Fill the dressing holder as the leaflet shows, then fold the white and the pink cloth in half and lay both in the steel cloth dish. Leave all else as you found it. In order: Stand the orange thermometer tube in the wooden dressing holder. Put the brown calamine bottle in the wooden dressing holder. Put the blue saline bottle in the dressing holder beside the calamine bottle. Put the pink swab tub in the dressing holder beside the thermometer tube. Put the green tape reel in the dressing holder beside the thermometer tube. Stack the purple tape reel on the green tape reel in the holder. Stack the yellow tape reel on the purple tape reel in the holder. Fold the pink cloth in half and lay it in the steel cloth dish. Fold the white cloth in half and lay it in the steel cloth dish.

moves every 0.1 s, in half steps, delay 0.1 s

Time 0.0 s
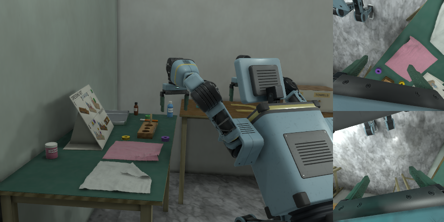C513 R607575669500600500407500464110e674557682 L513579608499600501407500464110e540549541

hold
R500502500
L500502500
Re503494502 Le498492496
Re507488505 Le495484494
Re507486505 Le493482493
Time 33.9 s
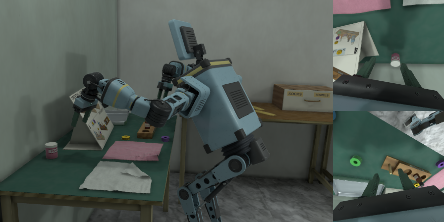C513 R494594739476596483555498416053e552550813 L404591582463592515463500407070e493572564

R538510607510508485500e568500535 L431550498
R536510605510508485500e564504530 L437552500
R539510605510506485500e561508525 L440552502
R539508605510506485500e560508522 L442550503499500502500
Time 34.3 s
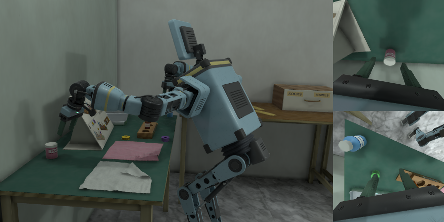C513 R503596765487599491550498413058e567551822 L388602578462591514468501405070e484568569

R536508603509508487500e556506517 L452542503
R533508593508508488500e551504514 L466530503
R526504571507504490500 L482516502
R517502549506502495500
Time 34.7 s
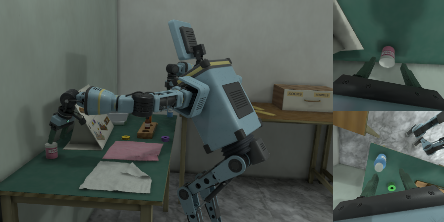C513 R511598787497600497545499411058e580553826 L378611578462591513468500405070e476565575

R510504524505502496500
hold
R497500501500500500500
hold
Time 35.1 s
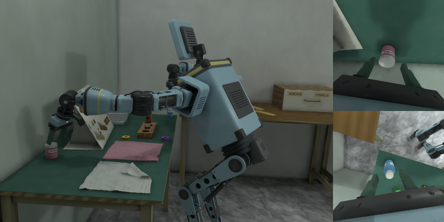C513 R514599794500600500544500410058e583553826 L377611578461591513468500405070e475565575

hold
hold
L492514504
L483530510
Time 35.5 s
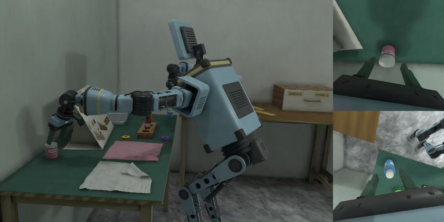C513 R513598794500600500544500410058e583553826 L377611578461591513468500405070e475565575

R500500500 L476542513
L473546511
L477540508
L484528506
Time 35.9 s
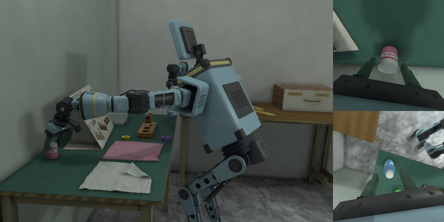C513 R513598794500600500544500410058e583553826 L372620580462591513468500405070e470565580

L493514503
hold
L500500500
L500500500500500500475
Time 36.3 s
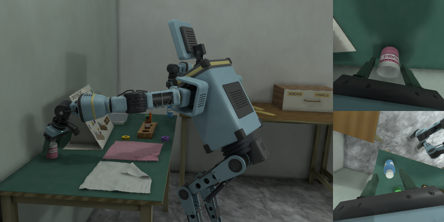C513 R513598794500600500544500410058e583553826 L370623581461591513468500405070e467565582

hold
hold
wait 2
L500498500500500500491
hold
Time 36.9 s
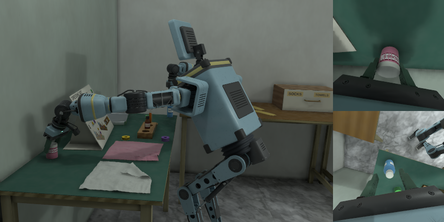C513 R513598794500600500544500410058e583553826 L370623581461591513468500405052e467565582

L500500500
hold
R500502500
R498514499
R498530496
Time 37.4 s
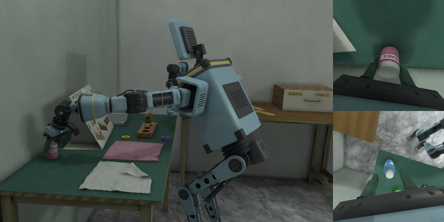C513 R513599794500600500544500410058e583554826 L370623581461591513468500405051e468565582

R493548495
R492562494
R492566494
R493560495e493520500
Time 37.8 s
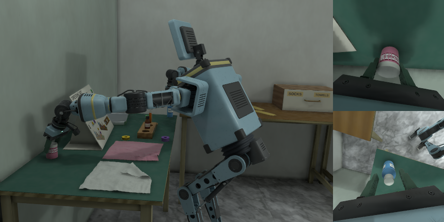C513 R512610793500600500544500410058e582558827 L370623581461591513468500405051e468565582

R495544497
R497530498
hold
R500504500
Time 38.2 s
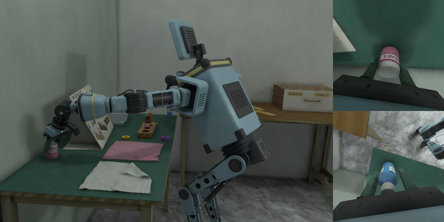C513 R511619792500600500544500410058e580562827 L370623581461591513468500405051e467565582

R500500500500500500477
hold
hold
hold
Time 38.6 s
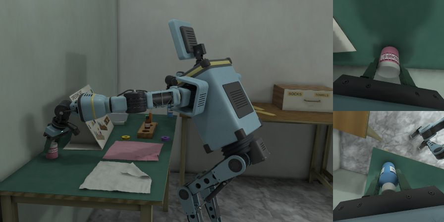C513 R511619792500600500544500410041e580562827 L370623581461591513468500405051e467565582

hold
R500500500500500500492
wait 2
R498478496 L507482500
R496458488 L516462501
R488450458 L539452500
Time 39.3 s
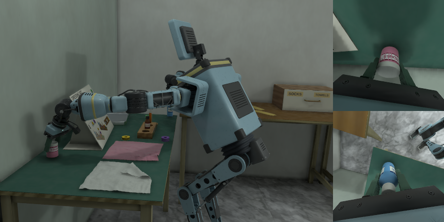C513 R510618792500600500544500410040e580561827 L371622581461591513468500405051e468565581

R480452428e446470482 L558450501e532506471
R473460409e429468475 L568450501e566520451
R471466402e422474468 L574450502e566526453
R470470399 L578450503
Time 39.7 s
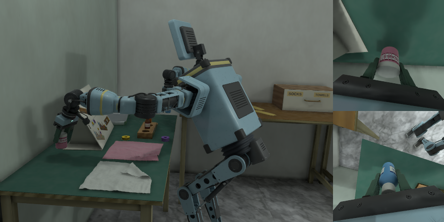C513 R506607775500600500544500410040e570556823 L384610581461591513468500405051e479567572

R470470399 L580452504
R472472403e428472453 L585456503
R475474410 L593460503
R480480430 L596462508501502498500e562530480
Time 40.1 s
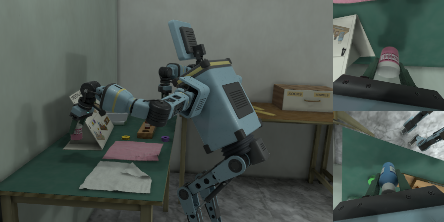C513 R500600754500600500544500410040e552550814 L402599582461591513468499405051e494572564

R487486455 L594466519501504498500
R493494478 L576476548501512498500
L557488579499520497500
L534500599499524497500e492498502
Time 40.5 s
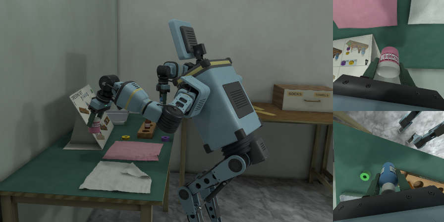C513 R497598745500600500544500410040e544547807 L420593589461591515463499407051e506577560

R499500502 L518508605501524498500e477496506
L511510607501526498500e468490507
L510508609501526498500e462486510
L513510608501526498500e456484514
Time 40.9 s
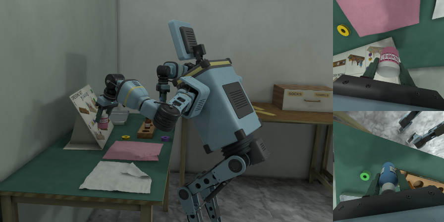C513 R497598745500600500544500410040e544548807 L424594609465591520448499414051e503576561

L511508607503526499500e451480517
L511510607503526499500e450478519
L511508607500526500500e445478523
L510508604500526500500
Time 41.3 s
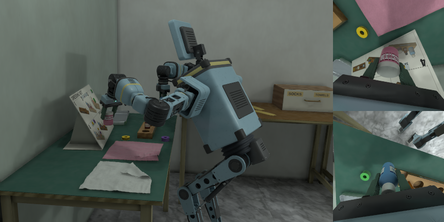C513 R497598745500600500544500410040e544548807 L427596635470591528431500428051e492572565

L510510604501524498500
L512510606501524498500
L512508606502526501500
L511508600502524501500
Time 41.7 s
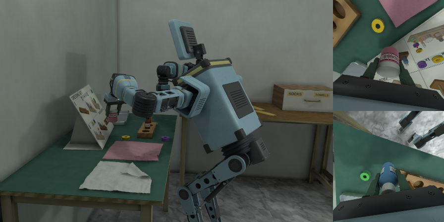C513 R497598745500600500544500410040e544547807 L429598656476592532420500440051e478565573

L511508590500522500500
L508506569500518500500
L504504547502512501500
L501500523
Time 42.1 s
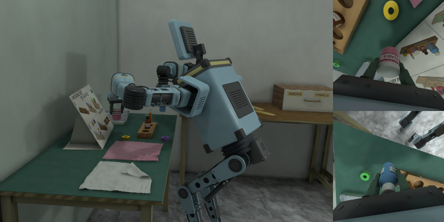C513 R497598745500600500544500410040e544547807 L431599675481592535411500454051e466560584

hold
hold
hold
B499501501
B495504510
